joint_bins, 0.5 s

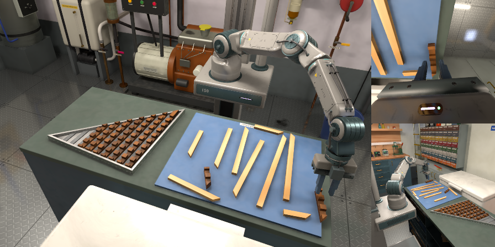R joints -58 68 -39 53 34 58 18, 612 470 65, 20 3 -98, -16 99 0, 30. Torso joints 513. Base. Camera 1286 243 791, -73 -27 -63, -35 94 0

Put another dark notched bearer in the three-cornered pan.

129 135 130 128 131 121 127 70 128 128 128 128
